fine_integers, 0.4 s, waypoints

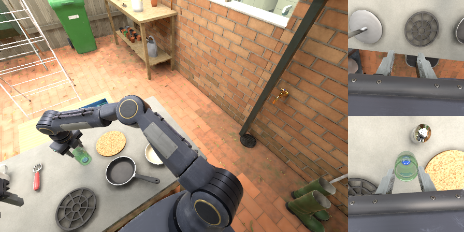R 587 123 113, 9 5 -99, 53 -85 0, 45. L 379 288 272, 1 0 -100, 2 -100 0, 45. Base. Head -35 50. Camera 36 -43 784, 53 -37 -77, -57 -82 0
58747,12340,11343,-29918,-8567,-1643,4545,37886,28760,27204,31379,365,78,4536,0,0,0,-6117,8718

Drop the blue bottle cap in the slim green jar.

57592,11487,16041,-29911,-8565,-1664,4545,37888,28759,27206,31379,365,79,4536,1,-2,1,-6092,8718
